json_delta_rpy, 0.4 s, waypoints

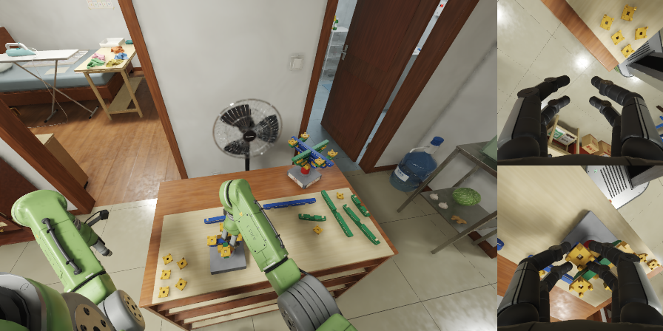R 448 77 980, -2 2 -100, -85 53 3, 25, tips 18 -21 146, 18 21 147, -18 20 146, -18 -21 147. L 328 499 1045, 0 0 -100, -55 -84 0, 31, tips 18 24 146, 18 -23 146, -18 -24 147, -18 24 146. Base. Head 5 45. Camera 114 9 1683, 71 6 -70, 8 -100 0

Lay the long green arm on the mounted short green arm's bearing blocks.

{"right": {"position": {"x": 0.6, "y": -2.9, "z": 28.4}, "grip": 0.24, "thumb": {"thumb_x": 0.0, "thumb_y": -2.8, "thumb_z": 0.9}, "index": {"index_x": 0.0, "index_y": 2.6, "index_z": 0.0}, "middle": {"middle_x": 0.0, "middle_y": 4.0, "middle_z": 0.0}, "ring": {"ring_x": 0.0, "ring_y": -3.5, "ring_z": 0.7}}, "left": {"thumb": {"thumb_x": 0.0, "thumb_y": 0.0, "thumb_z": 0.1}, "index": {"index_x": 0.0, "index_y": -0.1, "index_z": -0.1}, "middle": {"middle_x": 0.0, "middle_y": -0.1, "middle_z": -0.1}, "ring": {"ring_x": 0.0, "ring_y": -0.3, "ring_z": -0.1}}, "base": {"forward": -0.1, "left": -0.2, "turn_left": 0.0}}
